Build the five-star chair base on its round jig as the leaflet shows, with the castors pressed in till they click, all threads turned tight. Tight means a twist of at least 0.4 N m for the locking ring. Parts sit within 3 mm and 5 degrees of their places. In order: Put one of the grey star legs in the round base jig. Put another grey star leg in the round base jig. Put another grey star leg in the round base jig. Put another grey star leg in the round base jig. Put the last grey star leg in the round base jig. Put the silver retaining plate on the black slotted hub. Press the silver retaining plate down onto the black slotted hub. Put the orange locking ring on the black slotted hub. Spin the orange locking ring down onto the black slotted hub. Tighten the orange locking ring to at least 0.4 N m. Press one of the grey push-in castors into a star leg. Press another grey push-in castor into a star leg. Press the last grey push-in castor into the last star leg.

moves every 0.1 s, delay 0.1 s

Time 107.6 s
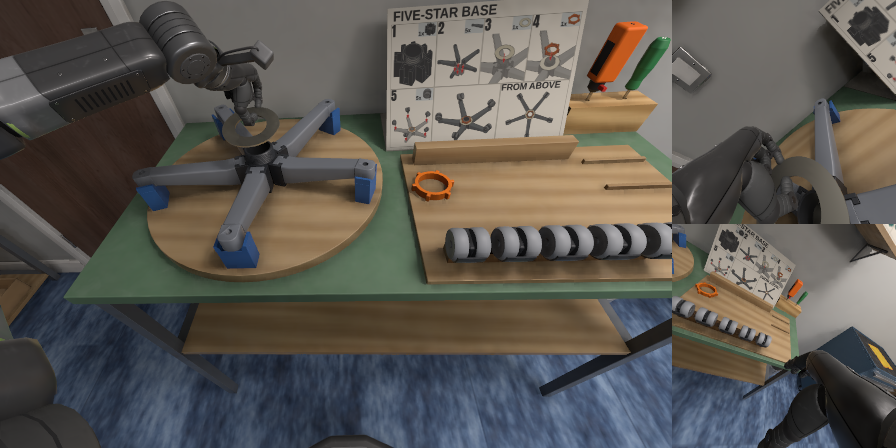C548 R609543256500600500537500593096t515488623i521606624m504606625r487607622l472604602e631546182 L458570395502598519488519402010t517471607i518437608m506455562r490458556l478458551e396532308 E522539

hold
L500499499501500500500
hold
hold
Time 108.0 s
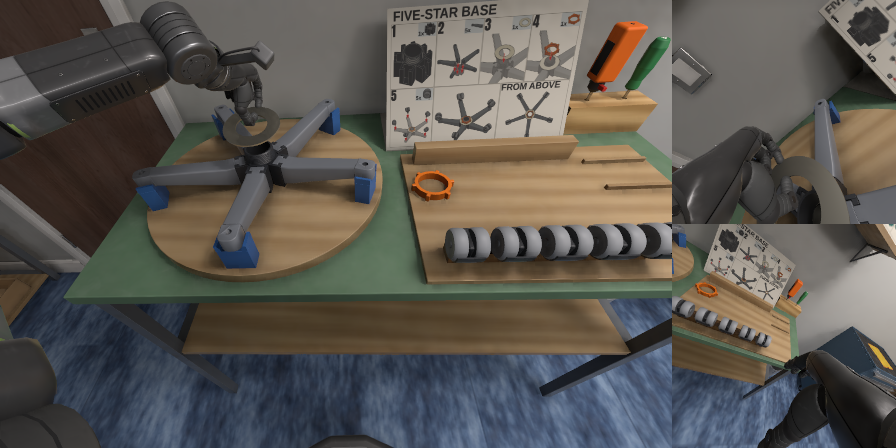C548 R609543256500600500537500593096t515488623i521606624m504606625r487607622l472604602e631546182 L458571395502598519488519403009t518470606i518437608m506455562r490457556l478458551e396532308 E522539

hold
hold
hold
L500498498
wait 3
L499507498499500499500
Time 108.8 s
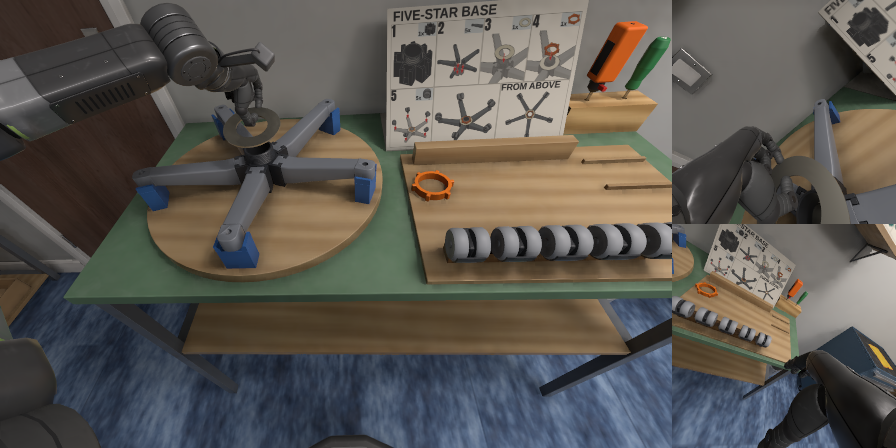C548 R609543256500600500537500593096t515488623i521606624m504606625r487607622l472604602e631546182 L458571395502598520488520403009t518470607i518437608m506455562r490457556l478458551e396532308 E522539

L499516497
L499522497
L499519498500501499500
L500517498
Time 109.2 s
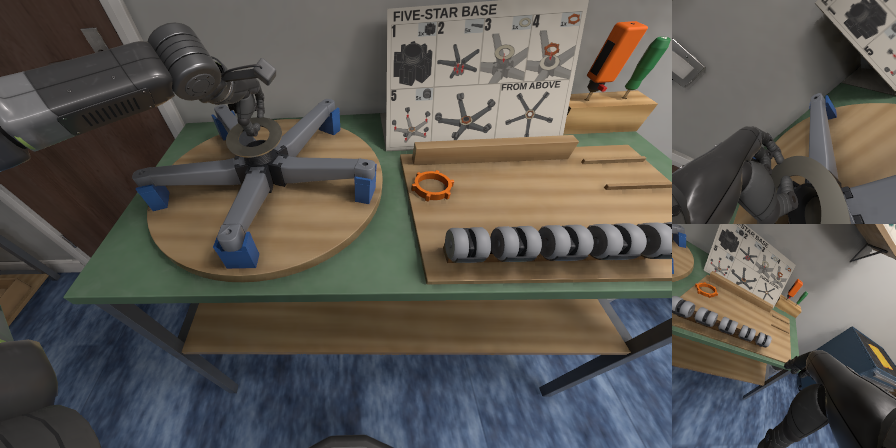C548 R609543256500600500537500593096t515488623i521606624m504606625r487607622l472604602e631546182 L458578394503598519488519403009t518470606i518437608m506455562r490457556l478458551e395535308 E522539

L500514498
L500510499
L500505501
L500502501
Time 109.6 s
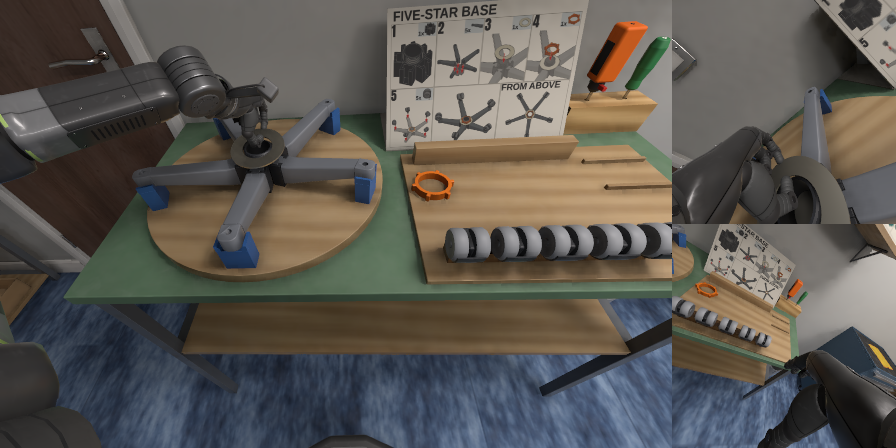C548 R609543256500600500537500593096t515488623i521606624m504606625r487607622l472604602e631546182 L458582394503598519488519403009t518470606i518437608m506455562r490457556l478458551e395537308 E522539

L500502501
hold
hold
hold
L500499500
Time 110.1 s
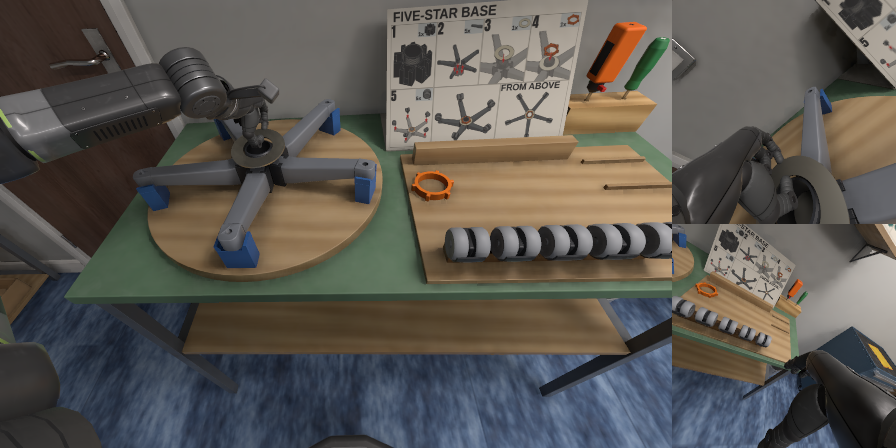C548 R609543256500600500537500593096t515488623i521606624m504606625r487607622l472604602e631546182 L458582395503598519488519403009t518470606i518437608m506455562r490457556l478458551e395537309 E522539

hold
hold
hold
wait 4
Lt501487494i503514494
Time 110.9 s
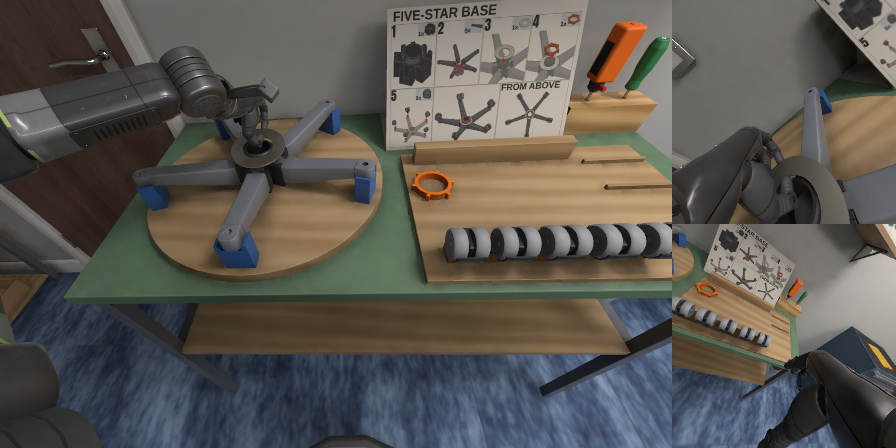C548 R609543256500600500537500593096t515488623i521606624m504606625r487607622l472604602e631546182 L459582395503598519488519403009t518470606i518437608m506455562r490457556l478458551e395537308 E522539

Lt500496499i501504499
Lt500501500i499500500
Lt500502499i499500499
Lt500503500i499499499
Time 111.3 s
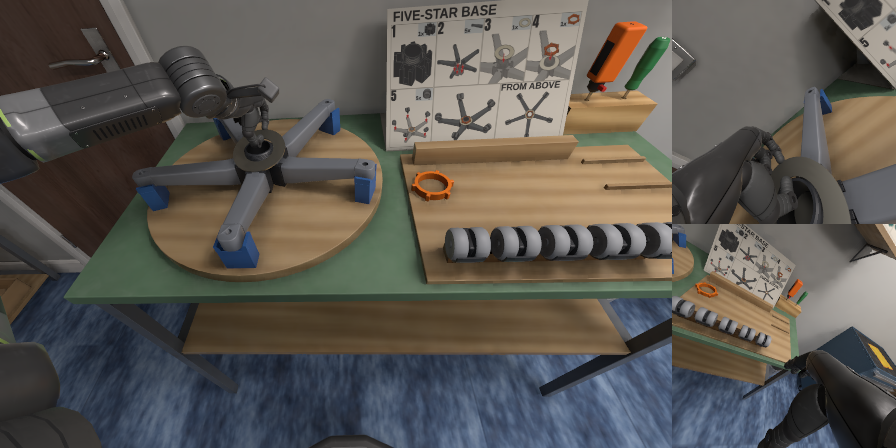C548 R609543256500600500537500593096t515488623i521606624m504606625r487607622l472604602e631546182 L459582395503598519488519403011t517471606i517435609m506455562r490457556l478458551e395537308 E522539

Lt500503500i500498499
Lt499507501i499494499m500501502r500501502l500501501
Lt498510501i499491500m500501506r500501504l501502503
Lt498511501m500502507r501503504l501502506
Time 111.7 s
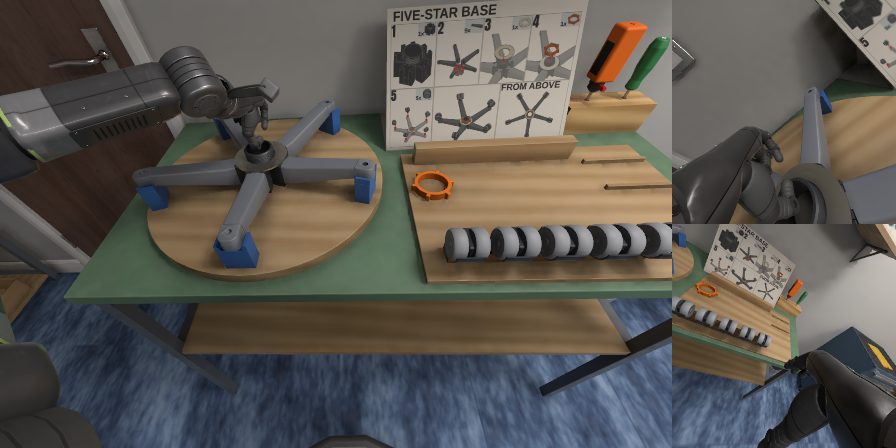C548 R609543256500600500537500593096t515488623i521606624m504606625r487607622l472604602e631546182 L459582395503598519488519403020t517478606i517430608m506456565r490458557l478459552e395537308 E522539

Lt500505500m500501507r500501506l501501503
Lt501500500m500500506r500501503l500500502
Lr500500502l500500502
Lt500498500r500500502l500500503
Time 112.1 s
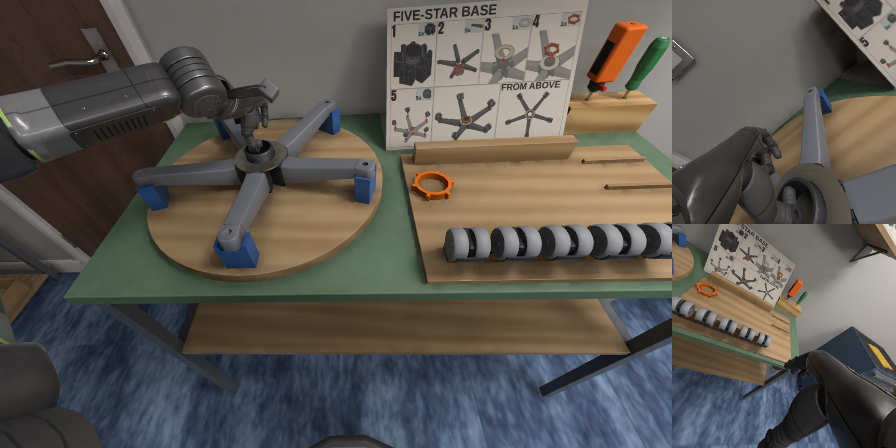C548 R609543256500600500537500593096t515488623i521606624m504606625r487607622l472604602e631546182 L459582395503598519488519403026t517482607i516426608m506456573r490460562l478460556e395537308 E522539

Lm500500501l500500502
Lr500500502l500500502
Li500499500r500500502
L499491499t499506503i499494503r500500502
L500480500t499511511i499488512l501501501
L511472497500499500500t499513515i499485517
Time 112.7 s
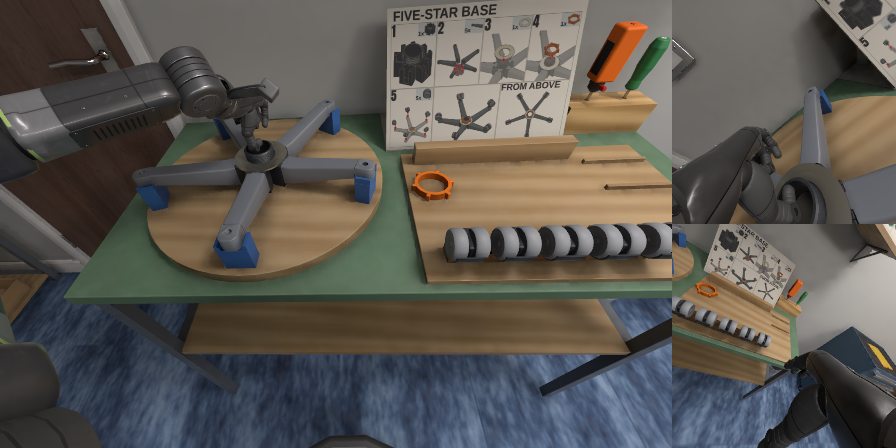C548 R609543256500600500537500593096t515488623i521606624m504606625r487607622l472604602e631546182 L458581394503598519488519403030t516484609i516422610m506457574r490460566l478460559e395536308 E522539

L529474492499498500500t499517513i500483512
L546482487498497500500t500513507i500492505e528480517
L555492485497496500500t502507503i500495501
L558498484496496500500t501503501
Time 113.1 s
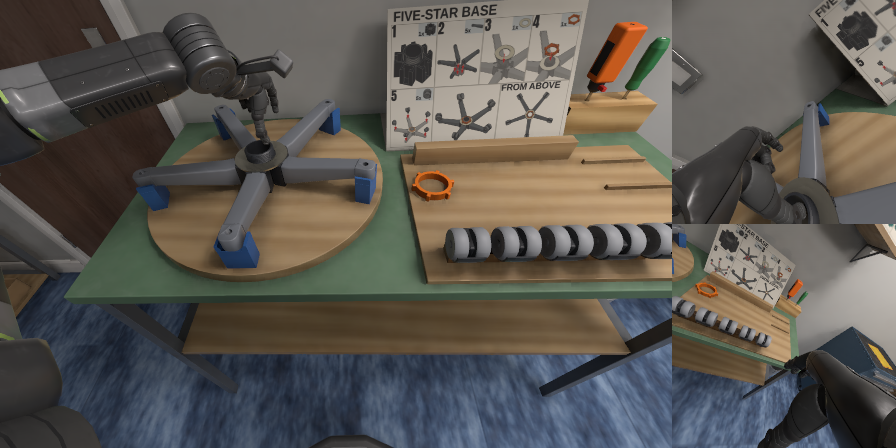C548 R609543256500600500537500593096t515488623i521606624m504606625r487607622l472604602e631546182 L470573392503598517491517402057t515503624i515404625m506457574r490460566l479461560e404530313 E522539

L559501483496496500500t500502500i500498500
L558500483496496500500e546485519
L558500483496497500500t499501500e549486517
L557500483497497501500e550487514
